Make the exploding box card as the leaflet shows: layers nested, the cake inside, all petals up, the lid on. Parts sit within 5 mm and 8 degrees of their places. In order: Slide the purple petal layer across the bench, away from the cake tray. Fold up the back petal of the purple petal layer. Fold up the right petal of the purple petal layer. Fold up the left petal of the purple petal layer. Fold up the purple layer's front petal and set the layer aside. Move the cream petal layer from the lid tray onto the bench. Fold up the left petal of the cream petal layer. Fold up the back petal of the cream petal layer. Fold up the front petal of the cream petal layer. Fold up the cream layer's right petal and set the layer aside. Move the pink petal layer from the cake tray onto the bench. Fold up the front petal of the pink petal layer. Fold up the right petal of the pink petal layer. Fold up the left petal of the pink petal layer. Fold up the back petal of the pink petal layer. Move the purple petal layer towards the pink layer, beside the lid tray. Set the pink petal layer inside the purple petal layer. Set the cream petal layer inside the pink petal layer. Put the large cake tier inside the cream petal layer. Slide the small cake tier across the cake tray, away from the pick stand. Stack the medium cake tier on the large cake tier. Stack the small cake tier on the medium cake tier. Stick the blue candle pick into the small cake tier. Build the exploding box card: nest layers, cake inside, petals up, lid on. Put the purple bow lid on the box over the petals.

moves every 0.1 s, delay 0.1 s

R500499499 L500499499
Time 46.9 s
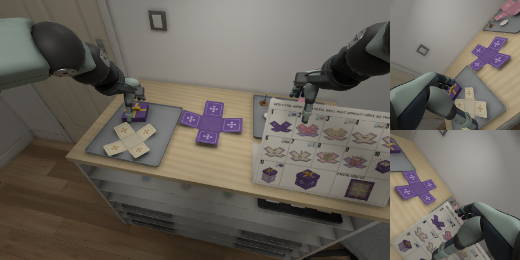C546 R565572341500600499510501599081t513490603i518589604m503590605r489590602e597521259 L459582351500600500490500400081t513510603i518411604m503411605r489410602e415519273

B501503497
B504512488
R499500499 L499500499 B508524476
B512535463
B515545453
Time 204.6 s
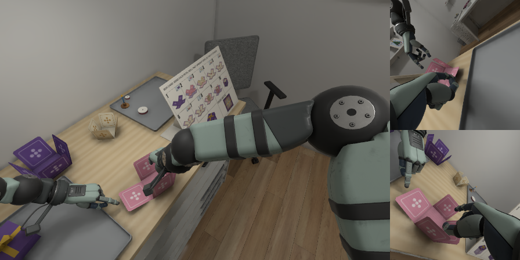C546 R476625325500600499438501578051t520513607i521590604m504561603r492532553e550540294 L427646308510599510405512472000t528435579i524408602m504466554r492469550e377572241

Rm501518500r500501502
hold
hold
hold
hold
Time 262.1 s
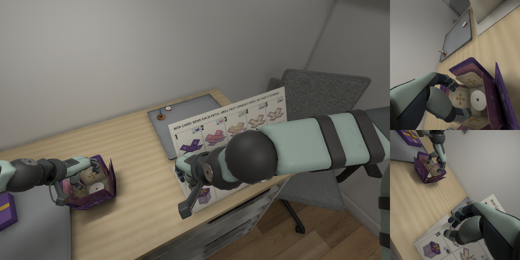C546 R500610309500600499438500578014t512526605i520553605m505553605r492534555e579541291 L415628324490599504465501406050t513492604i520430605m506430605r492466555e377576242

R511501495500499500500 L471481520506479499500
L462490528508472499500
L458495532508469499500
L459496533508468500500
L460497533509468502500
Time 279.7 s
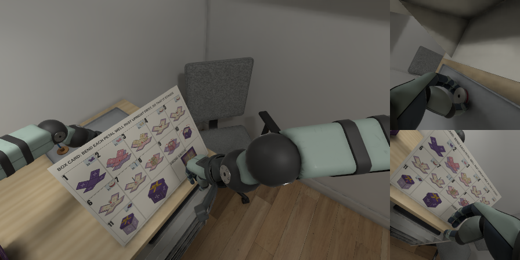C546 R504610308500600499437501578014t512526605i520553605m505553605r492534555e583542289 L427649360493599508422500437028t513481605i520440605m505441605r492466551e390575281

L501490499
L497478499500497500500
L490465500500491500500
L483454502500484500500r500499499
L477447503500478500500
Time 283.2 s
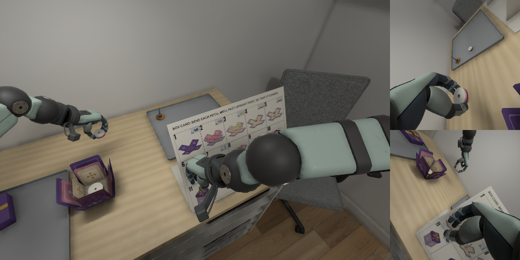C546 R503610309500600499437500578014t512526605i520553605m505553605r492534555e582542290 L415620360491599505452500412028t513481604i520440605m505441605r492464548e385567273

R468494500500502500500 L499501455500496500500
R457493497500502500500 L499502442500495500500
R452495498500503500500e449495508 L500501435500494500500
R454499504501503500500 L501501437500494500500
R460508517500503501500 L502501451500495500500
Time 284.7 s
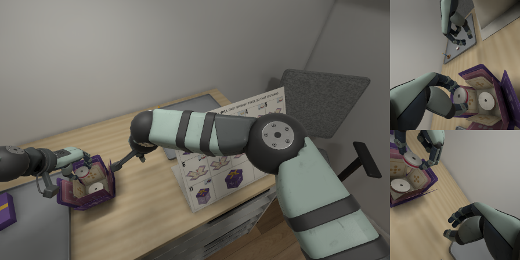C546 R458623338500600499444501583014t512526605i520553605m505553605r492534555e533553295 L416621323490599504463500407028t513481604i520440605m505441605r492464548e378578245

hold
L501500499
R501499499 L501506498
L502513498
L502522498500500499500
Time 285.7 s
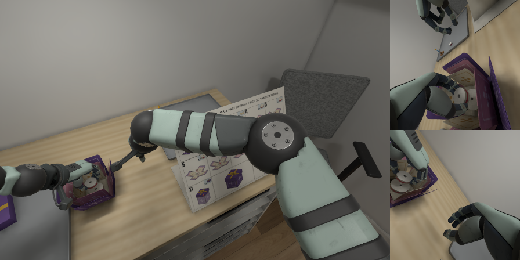C546 R458623339500600500444500583014t512526605i520553605m505553605r492534555e533553295 L416640323490599503463499407028t513481604i520440605m505441605r492464548e378581241

L501516499
L501510499
L501505499
L501502499
hold
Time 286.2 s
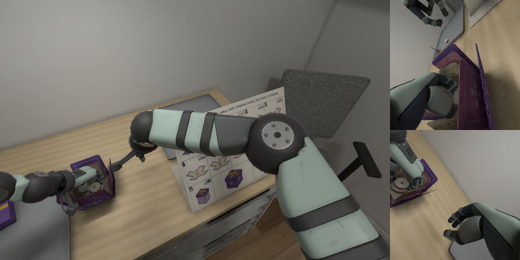C546 R458623339500600500444500583014t512526605i520553605m505553605r492534555e533553295 L416646323490599504463500407028t513481604i520440605m505441605r492464548e378581241

L501500498
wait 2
R505496492e506501502 L501500499t501494499i499504499m500503499
R511492484e514494502 L502499499t500498500i500501500m500501500
R520486473500499500500e524487502 L502499499t500501500i500499500m500499500
R527481464500498500500
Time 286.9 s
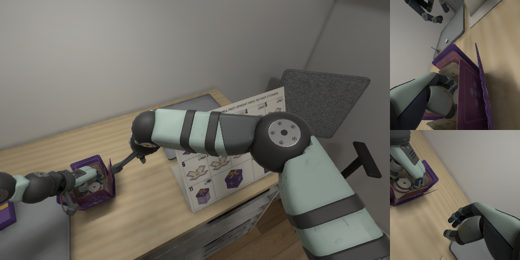C546 R460621334500600500444500583014t512526605i520553605m505553605r492534555e539550296 L417646323491599504463500407029t513482605i520440605m505441605r492464548e378581241

R530478458500498500500 Lt500501500i500499500m500499500
R531478457500498500500 L501498499i500499500m500498500
R531479458 L500494499t500503500i500497500m500497500
R533481461500498500500 L500488499m500497500
R539487472499498500500e536490494 L500478499m500497500r500501502
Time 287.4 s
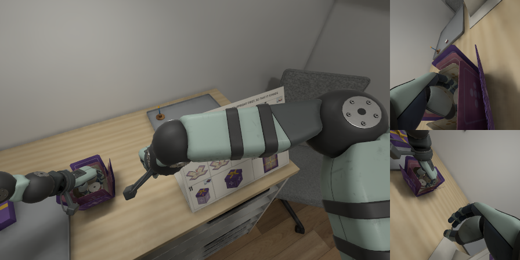C546 R478609312499600500441499581014t512526605i520553605m505553605r492534555e556539294 L416643323491599503463500407035t512485605i520436605m505437605r492464548e378581241

R544494485499497500500e544499496 L500468499r500501504
R548502495499497500500e549507497 L502461500m500499500r500502505
R548506500500497499500e549511495 L504459503r500501505
R539506499 L512466513500499501500
R525503496500499500500 L520478524r500500502
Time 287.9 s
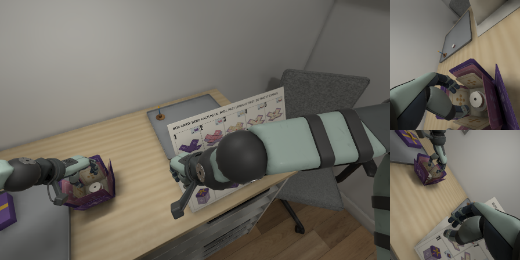C546 R498610310500600500437500578014t512526605i520553605m505553605r492534555e579542291 L417627324490599504463500407038t512486605i520436605m505435605r492466554e377578246

R512501496 L529489535500499500500
L536497543500498500500
L539502546500498500500
L541503547500498500500e529484559
L540504545e533489554
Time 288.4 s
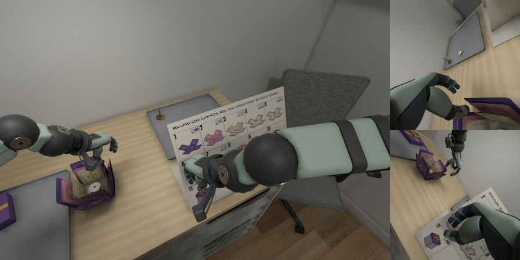C546 R503610309500600500437500578014t512526605i520553605m505553605r492534555e582542290 L433624345490599503465499406038t512486605i520436605m505435605r492466555e386566274

L541505545501499500500
L539505545501498500500
L539506546
L539507545501498500500
L540506546501498500500
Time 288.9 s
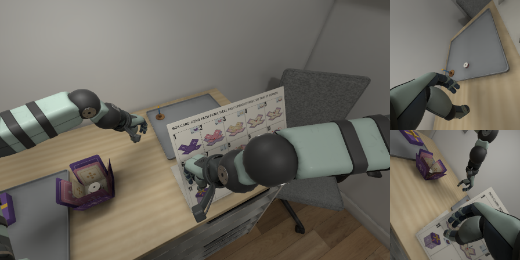C546 R503610308500600500437500578014t512526605i520553605m505553605r492534555e582542290 L452627370490599503468499405038t512486605i520435605m505435605r492466555e408562298

L539506545501498500500e556508533
L538507544
L532511536501499500500
L524515527501499500500
L513516515
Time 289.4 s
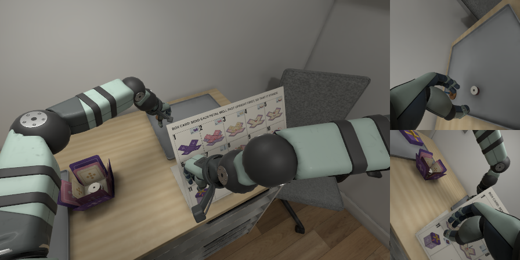C546 R502610308499600500437500578014t512526605i520553605m505553605r492534555e581542290 L470632392490599503471500404038t512486605i520435605m505435605r492466555e434567311

L504514505
L499507500
hold
L500499498
hold
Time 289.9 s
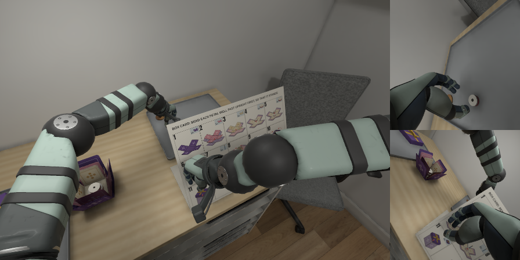C546 R502610308500600500437500578014t512526605i520553605m505553605r492534555e582542290 L472637395490599503471500404038t512486605i520435605m505435605r492466555e438570312

L500500498t500498500i500502500m500502500
L500503499t500496500
L500508499t500499500
L501515498
L500519498
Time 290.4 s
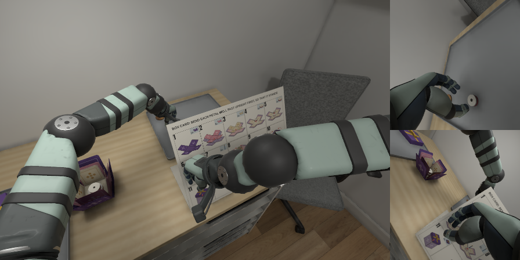C546 R502610308499600500437500578014t512526605i520553605m505553605r492534555e582542290 L472639395490599503471500404034t512483605i520437605m505437605r492466555e438571312

L500518499
L500515499
L500510498
L500507498
L500503498
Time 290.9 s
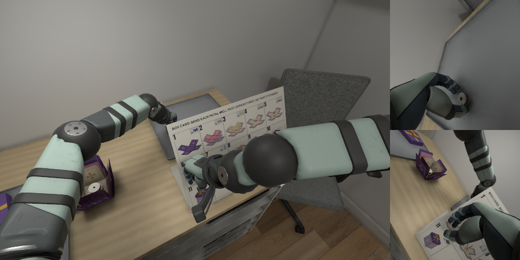C546 R502610308499600500437500578014t512526605i520553605m505553605r492534555e582542290 L472648395490599503471500404035t512484605i520437605m505437605r492466555e439575313

hold
hold
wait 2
L499499498
hold
hold
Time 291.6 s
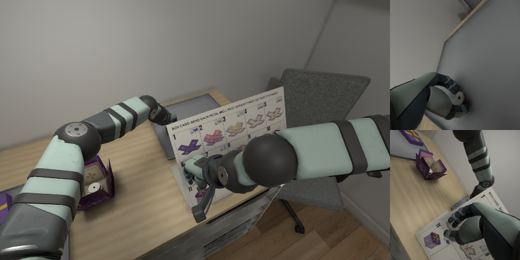C546 R502610308499600500437500578014t512526605i520553605m505553605r492534555e582542290 L472648395490599503471500404035t512484605i520437605m505437605r492466555e438576313

hold
Lt500496500i500504500m500504500
Lt500495500i500505500m500505500
Li500505500m500505500
Lt500495500i500505500m500505500
Lt500495500i500505500m500505500
Lt500495500i500505500m500505500
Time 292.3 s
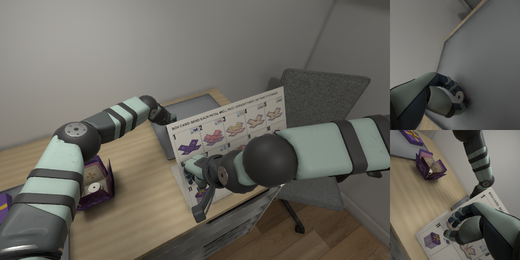C546 R502610308499600500437500578014t512526605i520553605m505553605r492534555e582542290 L472648395490599503471500404021t512478605i520444605m505445606r492466555e438576313

Lt500498500m500506500
Lt500501500i499500500m500503500
Lt501494499i499503499m500502499
Lt501489497i499504498m500502498r500500498
Lt501492498i500503499m500501499
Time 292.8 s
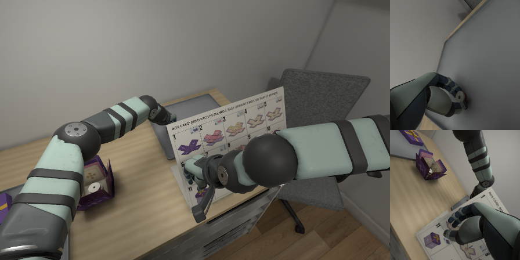C546 R502610308499600500437500578014t512526605i520553605m505553605r492534555e582542290 L472648395490599503471500404018t513477605i520446605m505447606r492466555e438576313

Lt500493498i500504499m500502499r500500497
Lm500503499
Lr500500498
hold
L500496498t501493499r500499498
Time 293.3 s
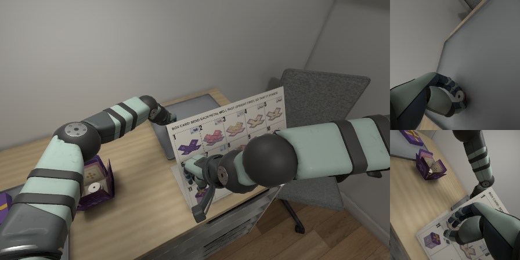C546 R502610308499600500437500578014t512526605i520553605m505553605r492534555e582542290 L472648395490599503471500404018t512477604i520446605m505447605r492466551e438576313

L500491498
R501499499 L498484496
L494479490t501492498r500499499
L485477480e469488492
L475479468500501500500m500504499
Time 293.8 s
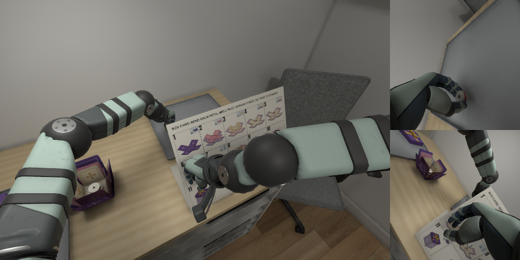C546 R503610308499600500437500578014t512526605i520553605m505553605r492534555e581542289 L468640390490599504471500404018t512476605i520446605m505447605r492465549e431570311

R497499499 L467482460t501492498i499505499
R492499501 L464484455500502500500r500500499
R481497502500501500500 L464486454
R467494501500502500500 L464486454499502500500
R456494499500503500500e452493509 L464486454499502500500e457499464
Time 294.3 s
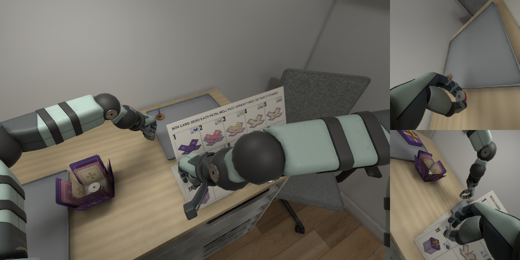C546 R495609309499600499438500579014t512526605i520553605m505553605r492534555e573539291 L452633369490599504469501405018t512476605i520446606m506447606r492465548e404565296

R451496499500503500500e447496507 L464485453e459502460
R453502508500503500500e451502506 L464485453500502501500e463504457
R461510522e460511507 L465485454
R467517534500502500500e467519509 L466486455499502500500
R470520541500502501500 L466487455499502500500
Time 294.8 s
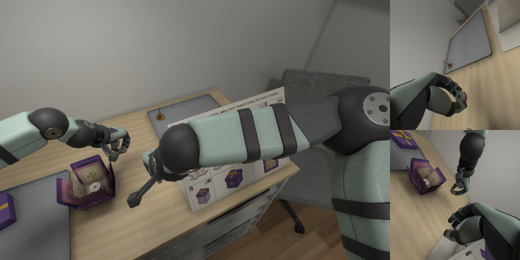C546 R473612317500600499442501581014t512526605i520553605m505553605r492534555e551542295 L434626346490599504466501406018t512476605i520446606m506447606r492465548e385568272

R471521543500502501500 L465489455
R471521542501502500500 L465490454500502501500
R475518535 L470492460
R482513526 L478494470499501500500
R491507516 L488496483
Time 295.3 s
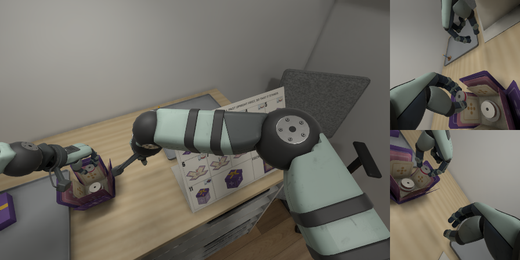C546 R459622337501600499444501583014t512526605i520553605m505553605r492534555e535552296 L418621325490599505463501407018t512476605i520446606m506447606r492465548e378578247

R498503507500501501500 L496498493
hold
hold
hold
hold
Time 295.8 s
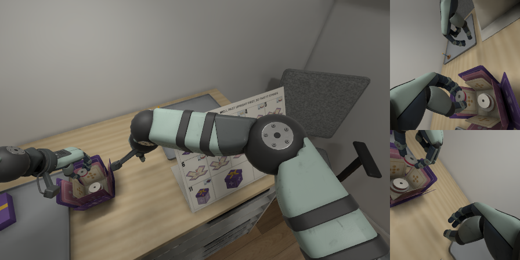C546 R458623339500600499445501583014t512526605i520553605m505553605r492534555e533554295 L417621323490599504463500407018t512476605i520446606m506447606r492465548e378579245

R501499498
R501499498
hold
hold
L501506498
L501515498
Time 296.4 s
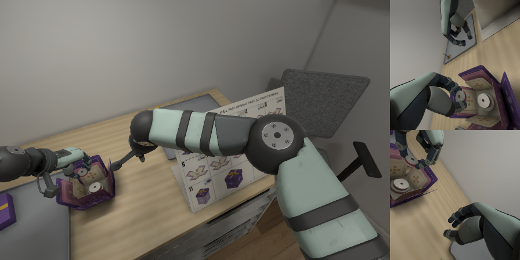C546 R458623338500600499445501583014t512526605i520553605m505553605r492534555e533553295 L417622323490599504463500407018t512476605i520446606m506447606r492465548e378579244

L501526498
L502533498
L501534498
L501530498
R501499498 L501522499
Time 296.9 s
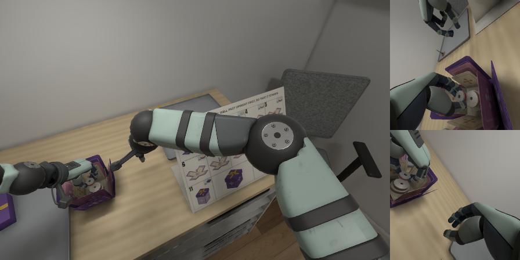C546 R458623338500600499445501583014t512526605i520553605m505553605r492534555e533553295 L417638323490599503463499407018t512476605i520446606m506447606r492465548e378581242

L501514499
L501507499
R501499499 L501503499
L501501499
hold
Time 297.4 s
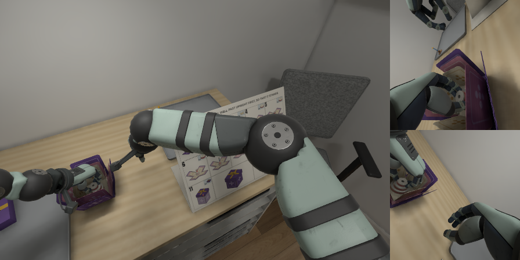C546 R457623338500600499445501583014t512526605i520553605m505553605r492534555e533553295 L417642323490599504463500407018t512477605i520446606m506447606r492465548e378581241

hold
R505496492 L501499498t501496499i500502499m500502499
R511492484 Lt500499500i501500500m500501500
R519485473500499500500 Lt500501500i500499500m500499500
R526481463500498500500e531483501
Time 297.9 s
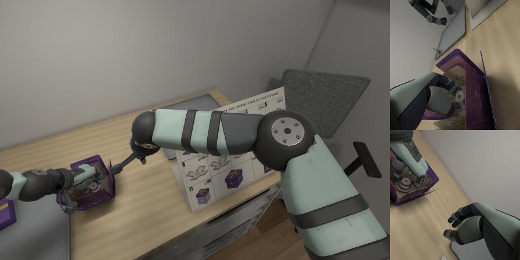C546 R462620332500600499444501583014t512526605i520553605m505553605r492534555e538550296 L417642323490599504463500407019t512478605i521445606m506447606r492465548e378581241

R530478458500498500500e534481499 L501498499t500501500i499499500m500498500
R532478457500498500500e532481497 L501497499t500501500i500498500m500498500
R532478458500498500500e530481494 L501493499t500504500i500496500m500496500
R533481461500498500500 L500487499t500503500
R539488472500498500500 L500477499t500501500m500496500r500501503
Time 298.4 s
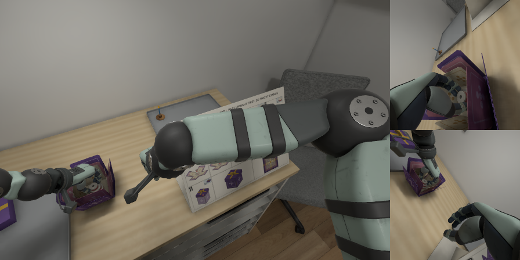C546 R477609312499600500441500581014t512526605i520553605m505553605r492534555e556540294 L417640323490599503463499407026t512481605i520442606m506443606r492465548e378581241

R544495485500497500500 L500467501m500498500r500501504
R549501496500497499500 L500463505500499500500r500501505
R548505501499497499500e549512496 L499465512500497499500r500501504
R538506499 L495475528500492499500i500501500
R524504496500498500500 L491488544500488498500r500500502
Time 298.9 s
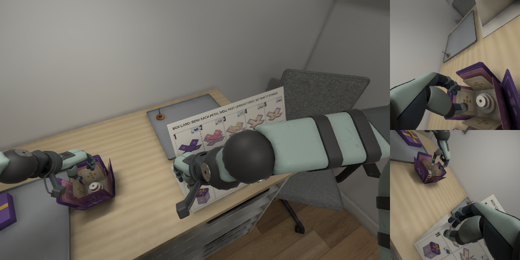C546 R499610309500600499438500578014t512526605i520553605m505553605r492534555e578542292 L415624329491600503468500405027t512481605i520441606m506441606r492466554e377577248

R512502496 L487496555500485498500
L486500558500484497500
L487501559500484497500
L487502559500484498500e522487549
R501499499 L488501559500483498500
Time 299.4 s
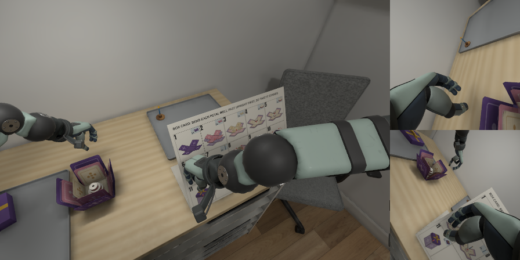C546 R503610308500600500437500577014t512526605i520553605m505553605r492534555e582542290 L407624361496600500498500400027t512481605i520442606m506441606r492466555e385567271

L488501559500483498500
L488500557501484498500
L488502553501486498500
L491502542501488499500
L493501531501491499500
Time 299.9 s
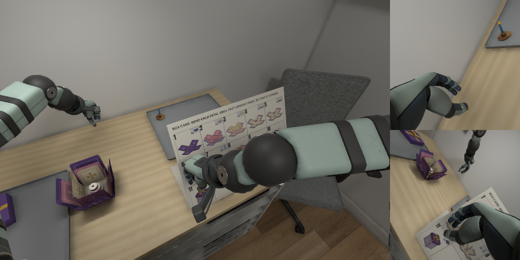C546 R503610308500600500437500577014t512526605i520553605m505553605r492534555e582542290 L401625386499600499522499402027t512481605i520442606m506441606r492466555e403564295

L496499516
L499498505501498500500
hold
hold
hold
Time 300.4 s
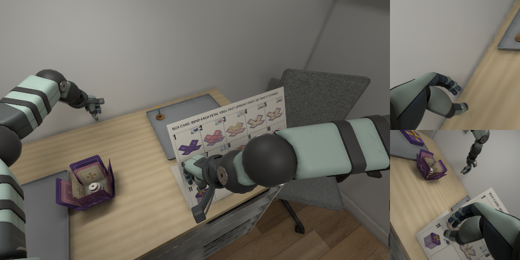C546 R502610308500600500437500577014t512526605i520553605m505553605r492534555e582542290 L399625391500600500526500404027t512481605i520442606m506441606r492466555e409565300

hold
hold
R502500500 L502500498
hold
hold
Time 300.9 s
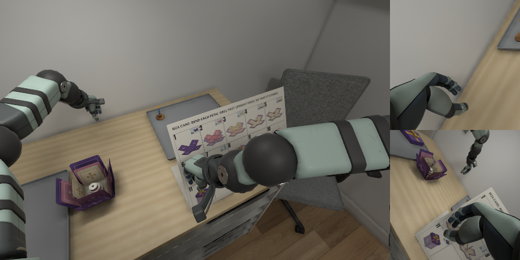C546 R503610309500600500437500577014t512526605i520553605m505553605r492534555e582542290 L400625391500600500526500404027t512481605i520442606m506441606r492466555e409565300

hold
B502498497
B507491484
B515480466
B522470450
B525466443
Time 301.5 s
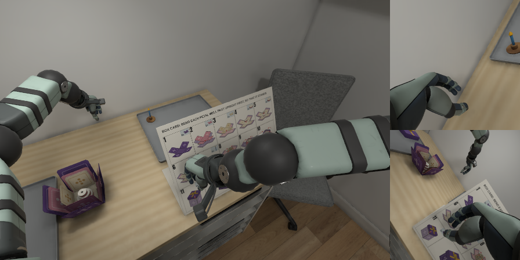C546 R504610309500600500437500577014t512526605i520553605m505553605r492534555e586543291 L401625392501600501526500403027t512481605i520442606m506441606r492466555e412565301

B523469447
B517478462
B508489482
hold
L493500495500500499500
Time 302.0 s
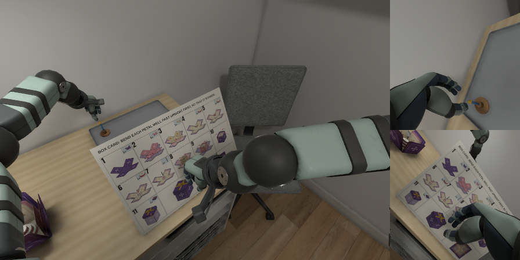C546 R502610308499600500436500577014t512526605i520553605m505553605r492534555e580542289 L398624390500600500526500404027t512481605i520442606m506441606r492466555e406565298

hold
hold
hold
hold
hold
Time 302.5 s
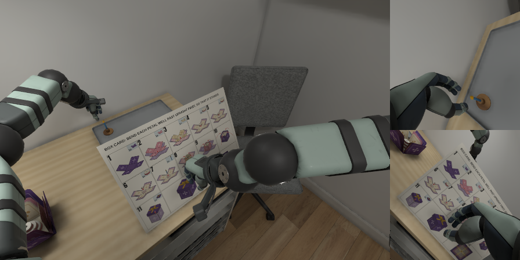C546 R503611309500600499437500577014t512526605i520553605m505553605r492534555e582543290 L400625391500600499526500403027t512481605i520442606m506441606r492466555e409565299

hold
hold
hold
L504504500t500496500i500504500m500504500
L505509500t501495499i499503499m500503499
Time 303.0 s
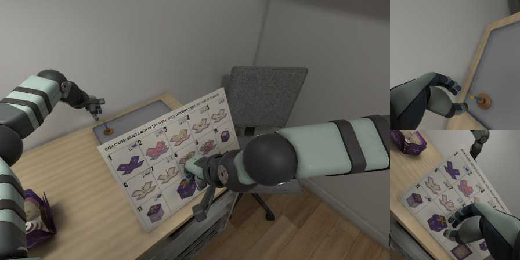C546 R503610309500600500437500577014t512526605i520553605m505553605r492534555e582542290 L400626391500600500526500403026t512480605i520442606m506442606r492466555e410565300

L505515500t500498500i500502500
L505518501t500498499i500502499m500502499
L504518500t500495499i500503500m500503499r500500499
L503515499t500500499i499500500m499500500r500501500
L501512498t500497500i500501500m500501500r500500499
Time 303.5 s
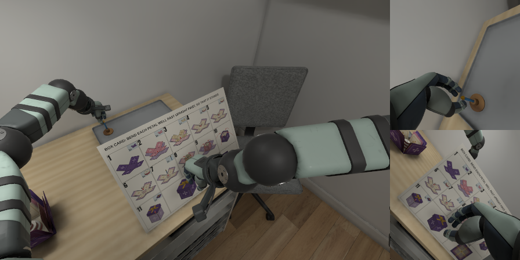C546 R503610309500600500437500577014t512526605i520553605m505553605r492534555e582542290 L402635392500600500526500403017t513475604i520446605m505446605r492466555e411570301

L500508498t500502501i500499500m500499501r500500501
Lt500501501
L501500498
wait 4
L501498498
hold
hold
hold
Lt500496500i500503500m500504500
Lt500495500i500504500m500505500
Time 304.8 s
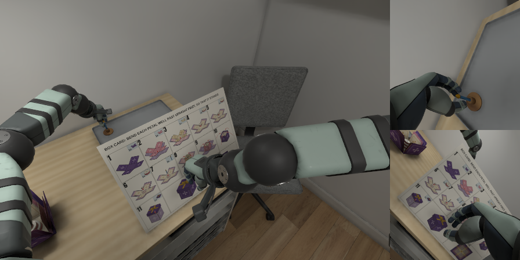C546 R503610309500600500437500577014t512526605i520553605m505553605r492534555e582542290 L401637392500600500526500403017t513476605i520446605m506445605r492466556e411571301

Lt500495500i500504500m500506500
Lt500495500i500504500m500506500
Lt500495500i500504500m500506500
Lt500495500i500504500m500506500
Lt500495500i500505500m500505500
